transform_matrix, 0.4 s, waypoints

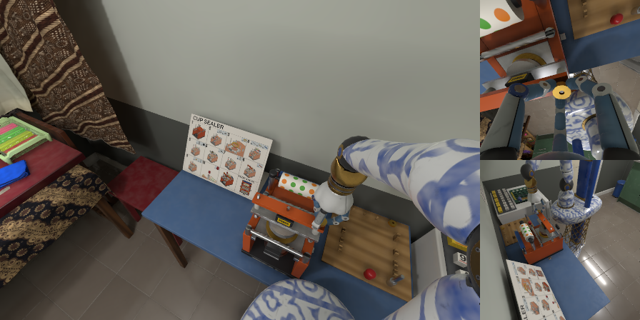R 364 46 1055, -5 1 -100, -83 -56 4, 21, tips 0 -15 145, 17 10 145, -18 11 146. Base. Camera 16 176 1604, 66 21 -72, 31 -95 0
matrix: 0.560 -0.827 -0.052 0.364 -0.827 -0.561 0.013 0.046 -0.040 0.036 -0.999 1.055; gripper: 0.021; thumb: 0.000 -0.015 0.145; index: 0.017 0.010 0.145; middle: -0.018 0.011 0.146
base: 0.000 0.000 0.000

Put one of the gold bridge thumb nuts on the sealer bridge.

matrix: 0.478 -0.877 -0.049 0.366 -0.878 -0.479 0.009 0.046 -0.031 0.038 -0.999 1.056; gripper: 0.006; thumb: 0.000 0.005 0.134; index: -0.011 -0.005 0.125; middle: 0.013 -0.008 0.123
